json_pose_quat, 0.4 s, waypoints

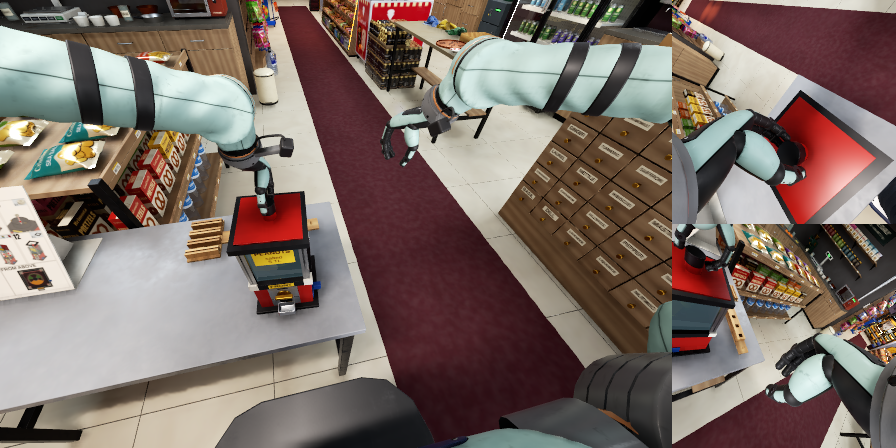R 508 -233 383, -1 0 -100, 87 49 0, 22, tips 13 22 104, 18 57 105, 4 57 105. L 480 41 328, -36 4 -93, -93 10 36, 39, tips 13 -14 105, 18 -65 105, 4 -65 106. Base. Head -12 45. Camera 107 -18 673, 64 -15 -75, -21 -98 1
{"right": {"position": [0.508, -0.233, 0.383], "rotation": [0.002, -0.504, -0.864, 0.001], "gripper": 0.022, "thumb": [0.013, 0.022, 0.104], "index": [0.018, 0.057, 0.105], "middle": [0.004, 0.057, 0.105]}, "left": {"position": [0.480, 0.041, 0.328], "rotation": [0.125, 0.655, -0.733, -0.137], "gripper": 0.039, "thumb": [0.013, -0.014, 0.105], "index": [0.018, -0.065, 0.105], "middle": [0.004, -0.065, 0.106]}, "base": [0.000, 0.000, 0.000], "head": [-0.208, 0.786]}

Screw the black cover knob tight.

{"right": {"gripper": 0.023}, "left": {"position": [0.479, 0.042, 0.329], "rotation": [0.169, 0.910, -0.372, -0.069]}, "head": [-0.206, 0.787]}
